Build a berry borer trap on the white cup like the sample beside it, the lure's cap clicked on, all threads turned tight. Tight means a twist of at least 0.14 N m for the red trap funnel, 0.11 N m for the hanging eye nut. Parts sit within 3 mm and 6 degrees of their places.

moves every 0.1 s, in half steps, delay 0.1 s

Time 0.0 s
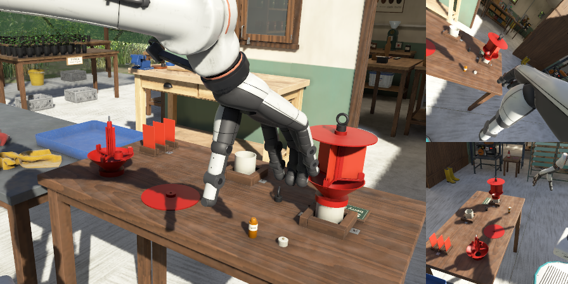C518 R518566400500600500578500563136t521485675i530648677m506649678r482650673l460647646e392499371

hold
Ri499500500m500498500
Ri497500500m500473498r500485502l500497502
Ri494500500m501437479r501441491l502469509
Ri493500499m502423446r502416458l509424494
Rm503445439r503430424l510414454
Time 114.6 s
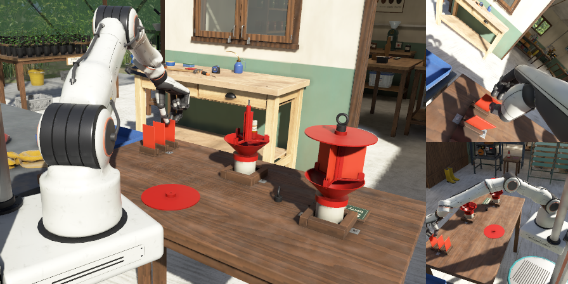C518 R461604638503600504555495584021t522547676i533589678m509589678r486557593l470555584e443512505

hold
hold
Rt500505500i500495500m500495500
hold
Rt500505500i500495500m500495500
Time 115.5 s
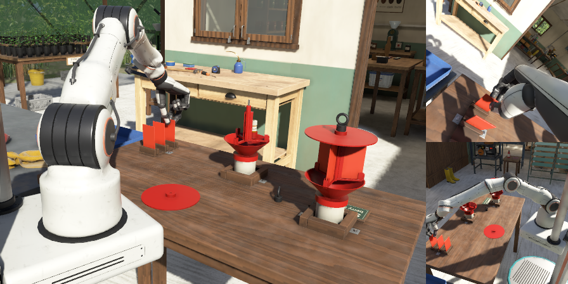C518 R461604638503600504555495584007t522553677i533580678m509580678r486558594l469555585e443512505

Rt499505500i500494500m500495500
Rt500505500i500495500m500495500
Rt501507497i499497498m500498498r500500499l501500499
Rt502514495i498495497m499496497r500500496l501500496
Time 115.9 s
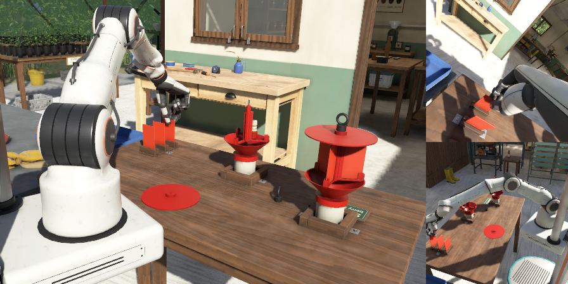C518 R461604638503600504555494584000t521555678i534576679m509576679r486558594l469555585e442512505

Rt502520492i498492496m499493495
R498486496t502518493r500500496l501501496
R498468496i498490497m500491496r500500496l501501496
R507444495r500500496
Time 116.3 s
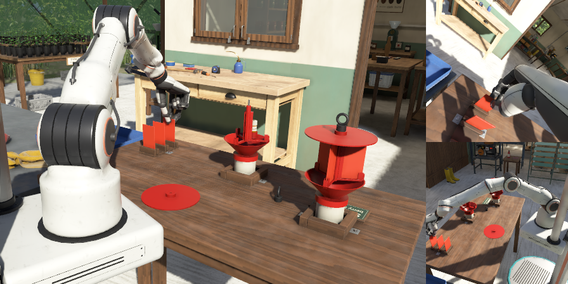C518 R461602637503600504555495584000t521557676i534576678m509576677r486557589l470556580e442511504

R520426491500498500500r500501496l500501497
R538416483500494500500r500501496l500501497
R559410476500492500500
R572410470500492500500r499501496l500501497
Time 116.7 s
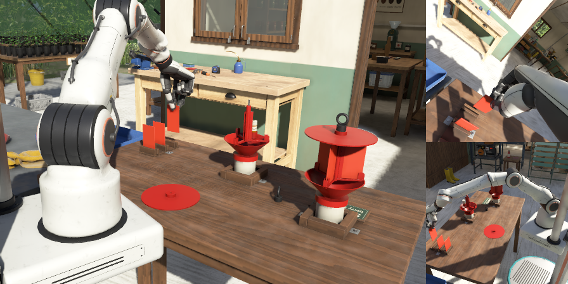C518 R469584635504600505552494585000t521557676i533575678m509576677r486558584l470557576e446503499

R578412468499492503500
R576414469498490501500
R576412469500490500500m499493497r500502498l500501498
R576412469500492500500
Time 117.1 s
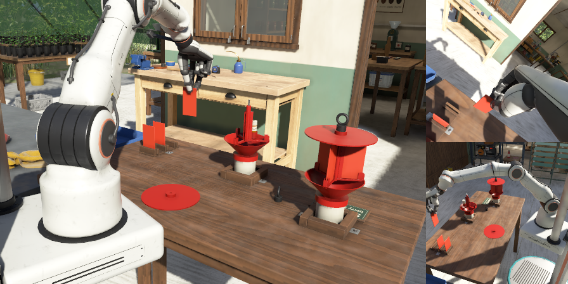C518 R484568630503600505546494589000t521557676i533575678m509576677r486559581l469558574e452498494

R578412468500492500500
R580422463500490500500
R586432453500488500500
R589450443498488501500
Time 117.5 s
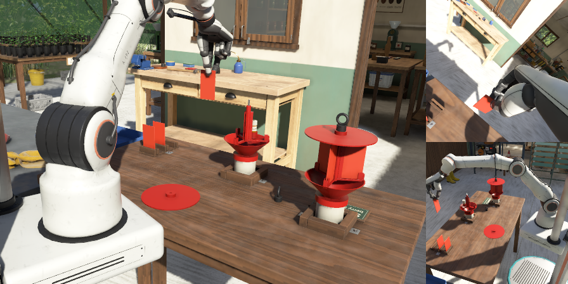C518 R502550623503600505539494592000t521557676i533575678m509576678r486560580l469559572e459495489

R592466435498488501500
R592480431500486500500
R591492425500486500500
R589498424500488500500
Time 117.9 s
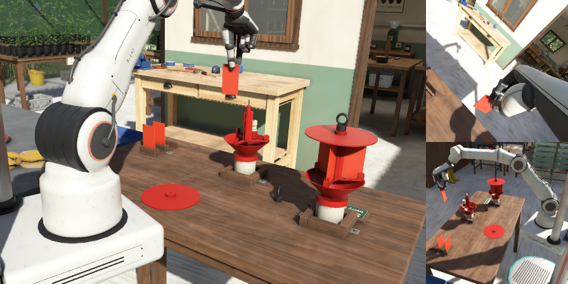C518 R522544609502600505529494595000t521557676i533575678m509576678r486560580l469559572e467492482

R590498423500486500500
R585498416498486501500
R573500409497488499500
R555498401499488498500
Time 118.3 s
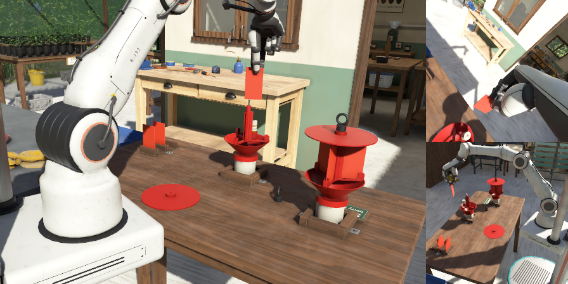C518 R542544592502600505519494598000t521557676i533575678m509576678r486560580l469559572e475490474

R532496399500490500500
R516498412498492501500
R506498438
R500500465498498501500
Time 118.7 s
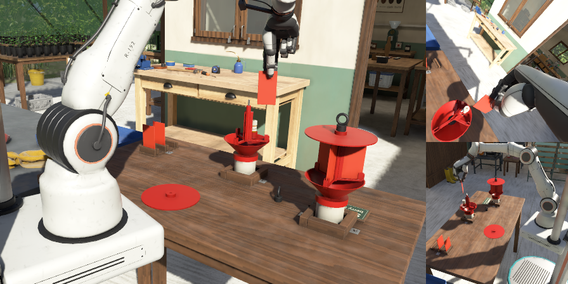C518 R548544571502600507512493599000t521557676i533575678m509576678r486560580l469559572e474482462

R499500483498498501500
hold
R498498496
hold
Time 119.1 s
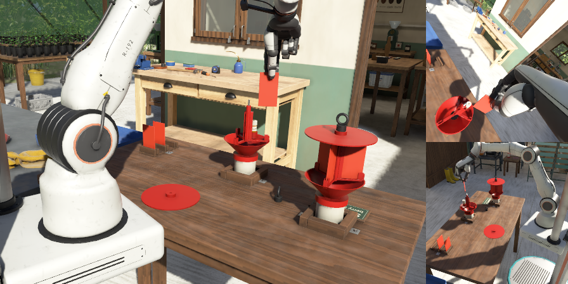C518 R549544569501600506512494599000t521557676i533575678m509576678r486560580l469559572e474482461

hold
hold
R499498498
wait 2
R486498484502502499500
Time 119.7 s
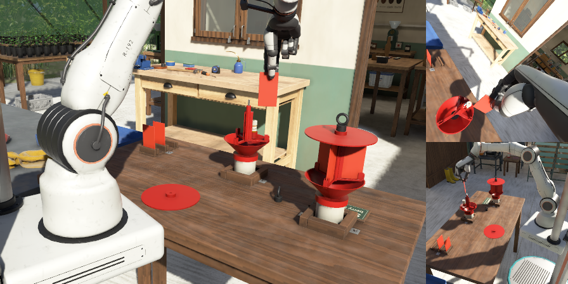C518 R548544569501600506512494599000t521557676i533575678m509576678r486560580l469559572e474482461

R475498474504504498500
R474502476
R480512489
R488518499501500502500
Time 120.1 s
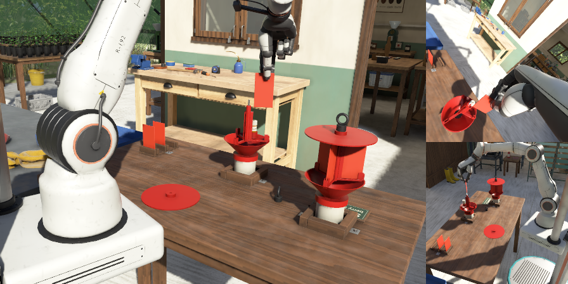C518 R544545566502600508513492599000t521557676i533575678m509576678r486560580l469559572e469478456

R496518500
R498516496
R498514496
R498506496
